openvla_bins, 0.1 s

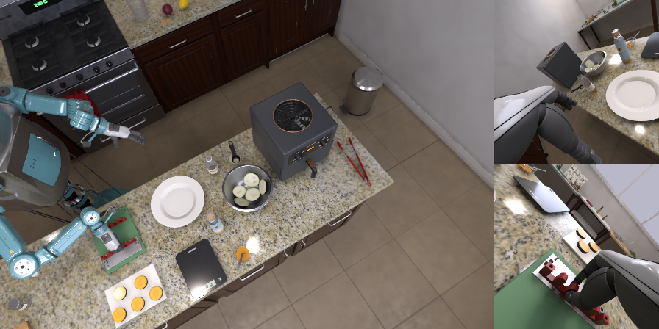R -586 381 1398, 5 49 87, 51 74 -44, 2, tips 15 33 124, 16 57 126, 6 44 63. L -519 -93 1331, 8 43 90, -99 14 2, 96, tips 15 12 123, 21 -106 124, 4 -106 125. Base. Camera 1418, -8 -43 -90

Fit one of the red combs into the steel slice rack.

128 128 128 128 128 128 10 128 126 128 128 129 128 128 128 128 128 128 128 128 128 128 255 128 128 128 128 128 128 128 128 128 128 128 128
